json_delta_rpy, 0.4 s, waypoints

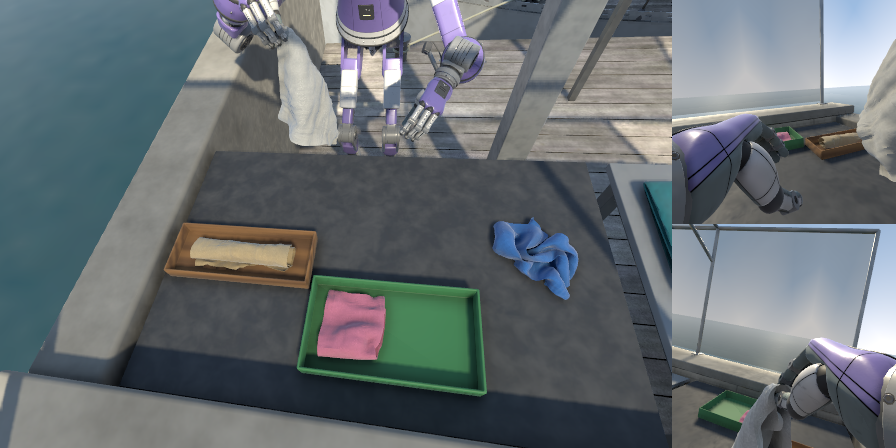R 608 -112 1233, 46 49 -73, 85 -1 53, 0, tips 16 44 122, 21 57 125, 5 55 125, -13 51 121. L 601 160 982, 30 -57 -76, -93 0 -37, 50, tips 15 -14 124, 21 -79 125, 4 -79 125, -13 -80 122. Base. Camera 1306 151 1647, -51 -17 -85, -15 98 -11

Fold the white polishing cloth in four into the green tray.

{"right": {"position": {"x": 1.1, "y": 5.8, "z": 6.5}, "thumb": {"thumb_x": 2.5, "thumb_y": 22.8, "thumb_z": -11.6}, "index": {"index_x": -1.8, "index_y": -16.6, "index_z": -7.4}, "middle": {"middle_x": 0.2, "middle_y": -7.8, "middle_z": -4.0}}, "left": {"position": {"x": -5.1, "y": -1.8, "z": -0.3}, "rotation": {"roll": -4.7, "pitch": -1.7, "yaw": 0.3}, "thumb": {"thumb_x": 0.1, "thumb_y": 0.3, "thumb_z": 0.0}, "index": {"index_x": -0.1, "index_y": 0.3, "index_z": 0.0}, "middle": {"middle_x": 0.0, "middle_y": 0.5, "middle_z": 0.0}, "ring": {"ring_x": 0.0, "ring_y": -0.6, "ring_z": 0.0}}, "base": {"forward": 0.1, "left": 0.1, "turn_left": 0.0}}
